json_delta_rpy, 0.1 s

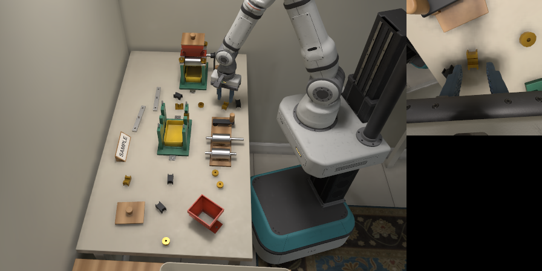R 341 -232 52, -1 1 -100, 81 -58 -1, 38. Base. Camera 712 797 1142, -16 -61 -77, -96 27 -1

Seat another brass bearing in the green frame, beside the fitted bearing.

{"arm": {"position": {"x": -0.3, "y": 1.7, "z": -4.8}}}
